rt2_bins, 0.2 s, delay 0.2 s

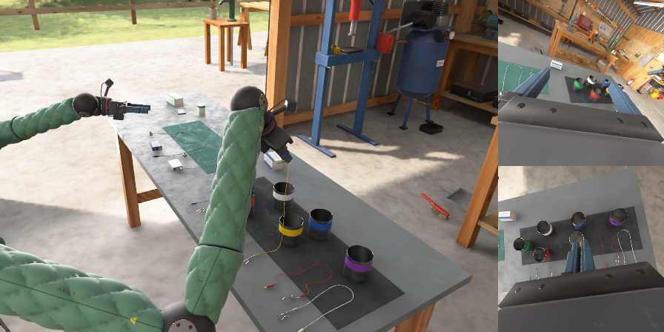R 870 -452 353, 59 -8 -80, -14 -99 0, 5. L 798 184 315, 84 -54 -10, -50 -82 27, 110. Camera 169 -1083 833, 59 65 -48, 75 -66 3

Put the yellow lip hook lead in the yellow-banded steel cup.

0 103 141 144 128 128 128 255 128 128 128 128 128 128 0
